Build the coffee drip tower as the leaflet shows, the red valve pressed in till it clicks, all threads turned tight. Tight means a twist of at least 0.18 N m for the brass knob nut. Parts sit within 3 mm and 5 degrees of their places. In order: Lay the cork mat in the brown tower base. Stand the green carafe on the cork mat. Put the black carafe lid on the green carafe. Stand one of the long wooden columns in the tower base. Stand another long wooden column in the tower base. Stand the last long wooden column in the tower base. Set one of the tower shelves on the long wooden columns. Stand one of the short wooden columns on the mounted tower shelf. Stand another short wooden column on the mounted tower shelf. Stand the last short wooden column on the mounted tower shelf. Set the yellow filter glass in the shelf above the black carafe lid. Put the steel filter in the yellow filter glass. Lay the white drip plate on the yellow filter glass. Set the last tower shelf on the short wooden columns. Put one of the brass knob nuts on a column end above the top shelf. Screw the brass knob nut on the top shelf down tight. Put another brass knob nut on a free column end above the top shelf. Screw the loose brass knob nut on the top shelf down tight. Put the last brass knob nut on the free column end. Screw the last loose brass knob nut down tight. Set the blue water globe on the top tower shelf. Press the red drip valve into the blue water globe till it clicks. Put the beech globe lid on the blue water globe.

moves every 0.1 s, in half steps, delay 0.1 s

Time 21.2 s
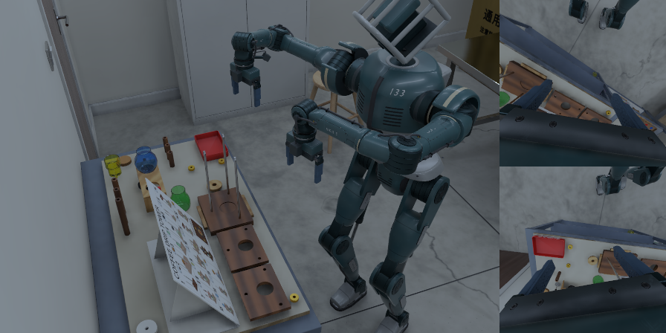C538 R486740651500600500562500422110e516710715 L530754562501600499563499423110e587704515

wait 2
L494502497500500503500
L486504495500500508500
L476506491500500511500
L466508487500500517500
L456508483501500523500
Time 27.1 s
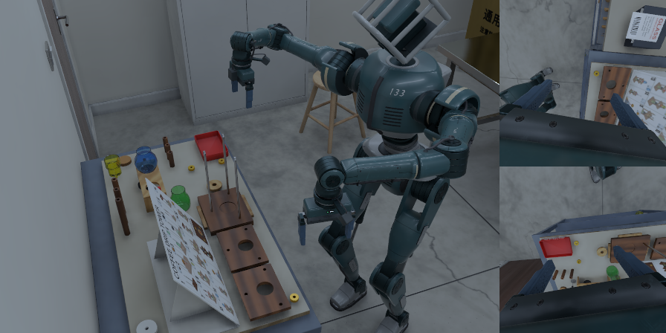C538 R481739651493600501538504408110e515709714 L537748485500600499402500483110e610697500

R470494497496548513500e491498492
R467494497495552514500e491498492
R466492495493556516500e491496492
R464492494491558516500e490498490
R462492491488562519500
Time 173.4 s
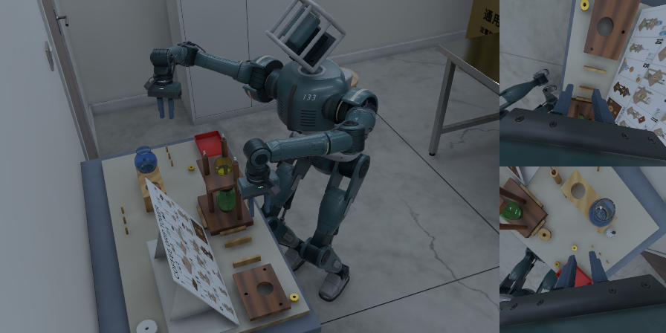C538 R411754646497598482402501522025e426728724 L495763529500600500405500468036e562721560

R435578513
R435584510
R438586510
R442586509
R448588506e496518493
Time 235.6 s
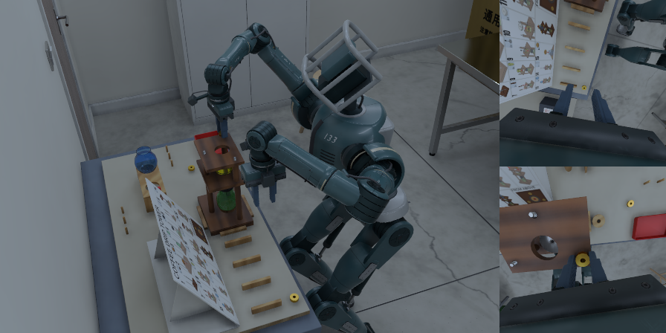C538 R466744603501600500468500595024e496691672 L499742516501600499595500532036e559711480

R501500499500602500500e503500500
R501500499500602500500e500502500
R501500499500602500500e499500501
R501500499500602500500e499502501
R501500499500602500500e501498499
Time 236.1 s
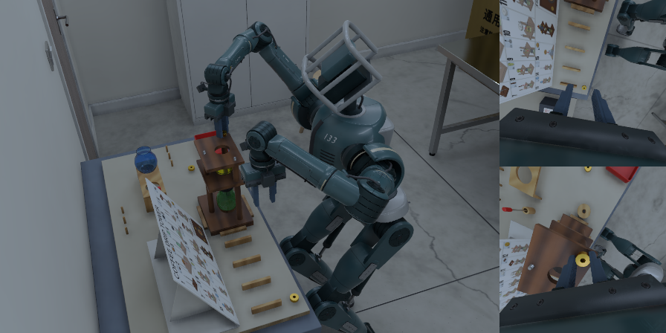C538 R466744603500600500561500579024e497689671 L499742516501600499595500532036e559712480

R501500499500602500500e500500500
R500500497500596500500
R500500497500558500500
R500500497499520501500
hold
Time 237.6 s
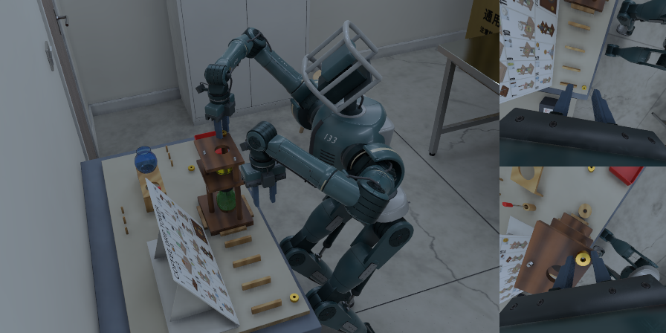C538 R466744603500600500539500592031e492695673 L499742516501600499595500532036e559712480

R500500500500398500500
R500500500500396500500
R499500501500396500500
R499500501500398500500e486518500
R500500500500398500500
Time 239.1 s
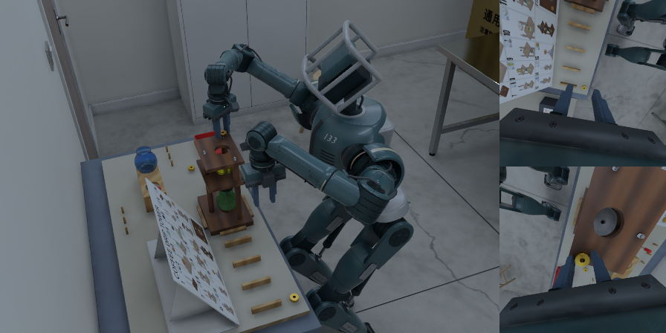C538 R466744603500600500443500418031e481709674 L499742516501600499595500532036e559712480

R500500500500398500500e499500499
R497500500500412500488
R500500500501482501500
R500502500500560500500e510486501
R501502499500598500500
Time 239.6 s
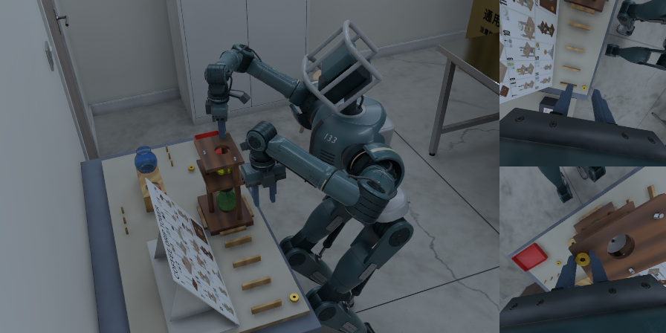C538 R466744603500600500492500400025e481709673 L499742516501600499595500532036e559712480

R501500499500604500500
R501500499500604500500e514478502
R501500499500604500500
R501500499500604500500
R501500499500604500500e517476500
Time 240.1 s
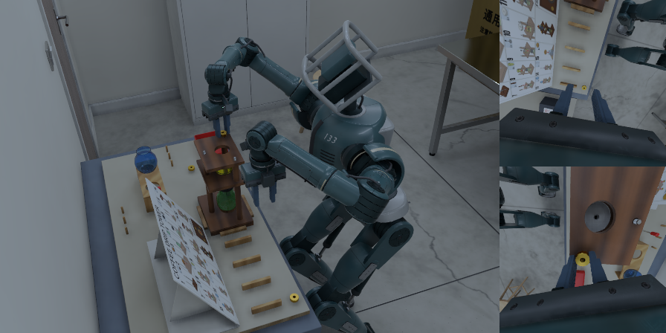C538 R466744603500600500413501450024e485704674 L499742516501600499595500532036e559712480

R500500497500604500500
R500500497500602500500
R500500497499602501500e521476498
R500500497499602501500
R500500497500604500500
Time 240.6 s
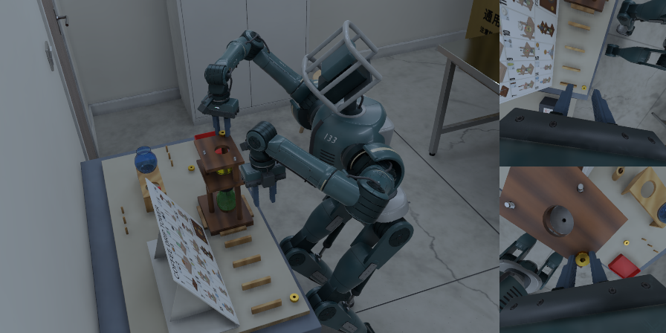C538 R466744603501600500406500535024e490698674 L499742516501600499595500532036e559712480

R500500497500604500500e522474494
R499500499499604501500
R499500499500602500500
R499500499500602500500
R499500499500602500500e514486494
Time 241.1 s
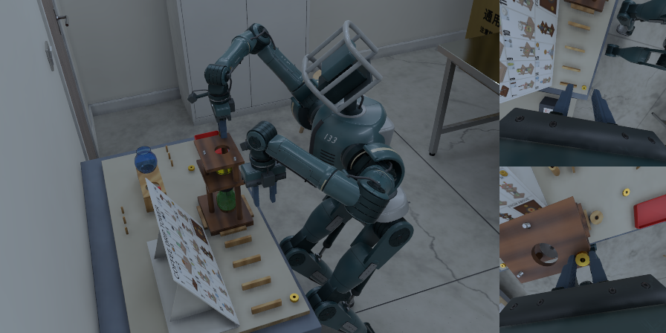C538 R466744603501600500487500599024e495691672 L499742516501600499595500532036e559712480

R499500499500604500500e506494497
R499500499500604500500e500498500
R499500499500602500500e499502501
R499500499500602500500e499502501
R500500500500604500500e504498498
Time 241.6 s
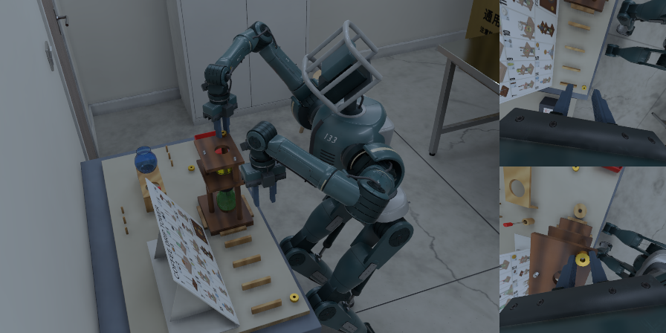C538 R466744603501600500574499567024e497689671 L499742516501600499595500532036e559712480

R500500500500590500510
R500500500500516500507
R500500500501438501500
R499502501500402500500
R500502500500396500500
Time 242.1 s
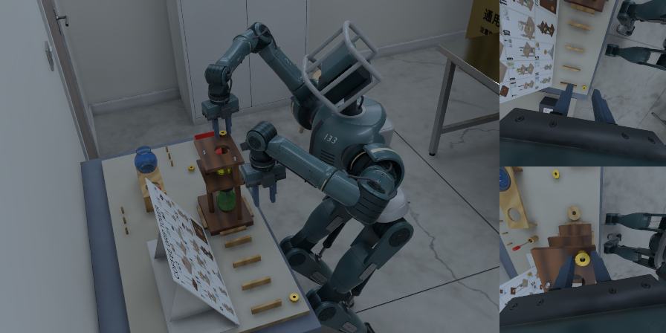C538 R466744603500600500588500547031e497690671 L499742516501600499595500532036e559712480

R500500500500398500500
R500500500500398500500e480520506
R500500500500398500500
R500500500500396500500
R500500500500396500500
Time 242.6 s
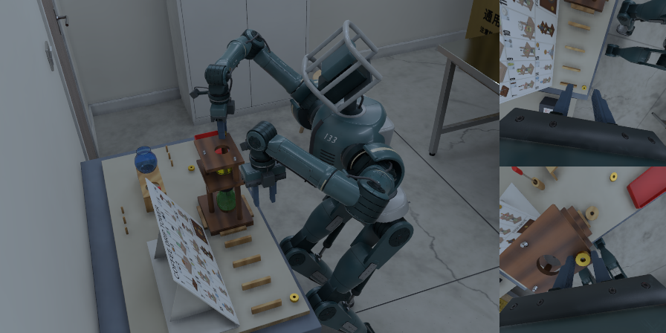C538 R466744603501600500511500599031e490697674 L499742516501600499595500532036e559712480

R500500500500396500500
R500500500500398500500e486518500
R500502500500398500500
R500500500500398500500
R500500500500396500500
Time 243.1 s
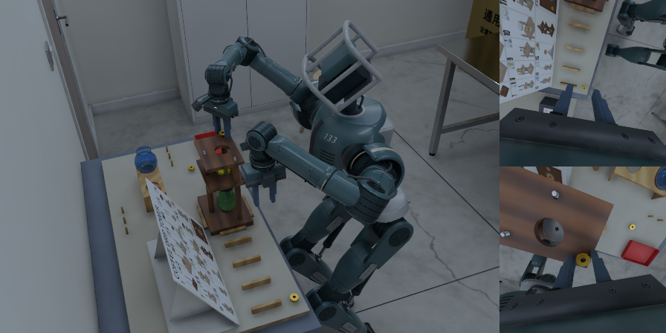C538 R466744603500600500418500557031e485703674 L499742516501600499595500532036e559712480

R500500500500396500500e489518497
R500500500500398500500
R500500500500396500500
R500502500500396500500e491514497
R500502500500398500500e500498500
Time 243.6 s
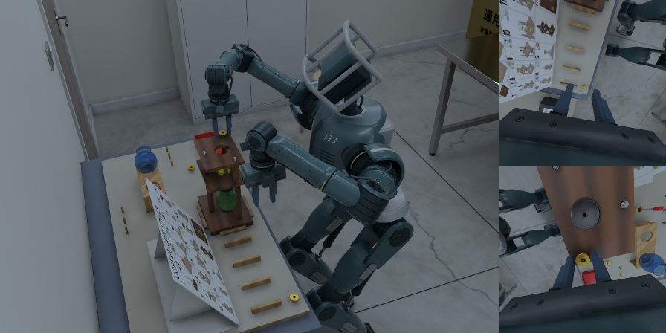C538 R466744603500600500404500472031e481709674 L499742516501600499595500532036e559712480

R500498500500396500500
R500498500500396500500e501496499
R499502499500398500500
R500500500500398500500e503496500
R500500500500404500500e504494501
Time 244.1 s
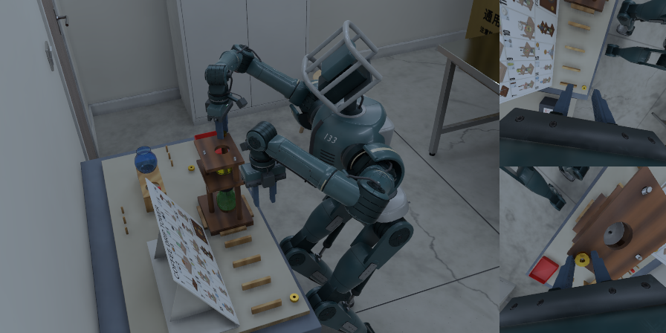C538 R466744603501600500478500402031e481710673 L499742516501600499595500532036e559712480

R500498500500440500500
hold
hold
R500500500500500500500
hold
R500500500500506500488
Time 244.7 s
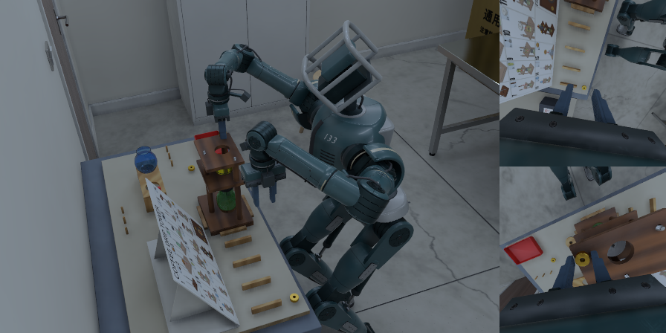C538 R466744603501600500514500401031e481709673 L499742516501600499595500532036e559712480

R500500500500544500500
R500500500500584500500
R501500499500598500500e516476504
R501500499500602500500
R501500499500604500493
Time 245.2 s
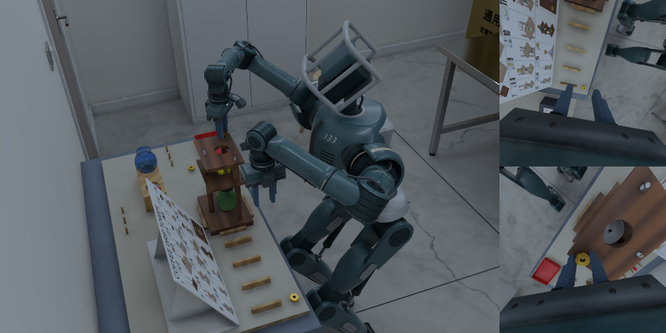C538 R466744603501600500455500411026e483706674 L499742516501600499595500532036e559712480

R501500499500604500504
R501500499500602500500e518476498
R501500499500602500500
R500500497500602500500
R500500497500604500500e520474497
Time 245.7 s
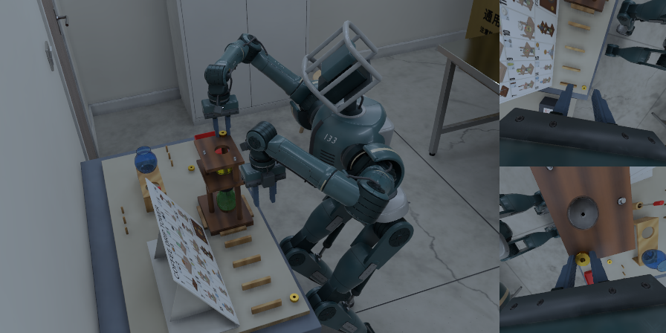C538 R466744603501600500401501487026e487701674 L499742516501600499595500532036e559712480

R500500497500604500500
R500500497500604500500
R500500497499602501500e521474495
R500500497499604501500
R499500499500602500500
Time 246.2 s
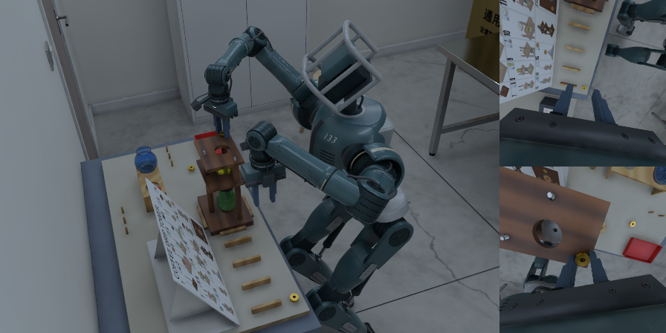C538 R466744603500600500434500575026e493694673 L499742516501600499595500532036e559712480

R499500499500602500500e525474488
R499500499500604500500e517484491
R499500499500604500500e507494496
R499500499500604500500e501498499
R499500499500604500500e496502502
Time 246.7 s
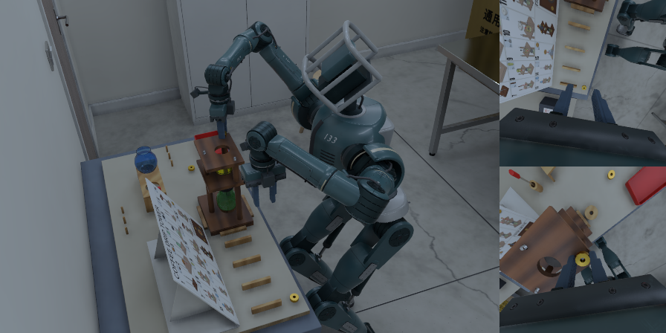C538 R466744603501600500526500597026e497689671 L499742516501600499595500532036e559712480

R499500499500602500500e500500500
R499500499500604500500e501500499
R500500500500602500500e500502500
R500500500500588500510e500500500
R500500500500518500506
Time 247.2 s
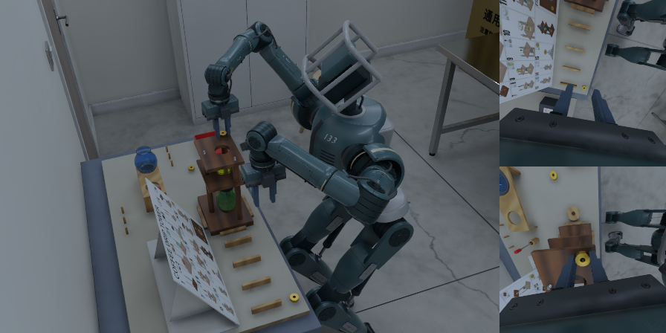C538 R466744603500600500591500542026e497689671 L499742516501600499595500532036e559712480

R500500500500440500500
R499502501500402500500
R500502500500398500500
R500500500500398500500
R500500500500396500500
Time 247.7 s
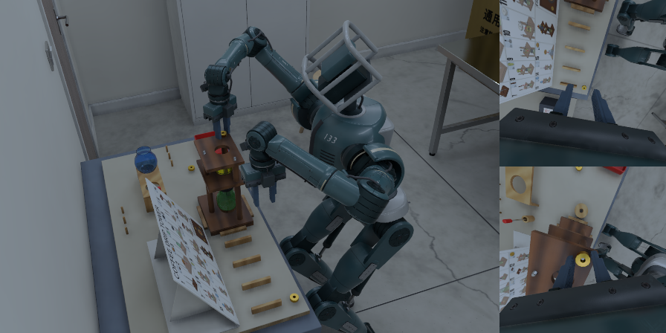C538 R466744603501600500557500582032e493694673 L499742516501600499595500532036e559712480

R500500500500396500500e483520503
R500500500500396500500
R500500500500396500500
R500500500500398500500
R500500500500398500500e486518500
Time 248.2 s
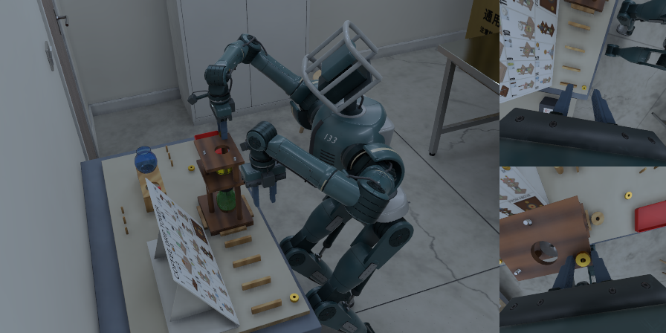C538 R466744603501600500472500596032e487701674 L499742516501600499595500532036e559712480

R500500500500398500500
R500500500500396500500
R500502500500396500500
R500500500500398500500e490518499
R500500500500398500500
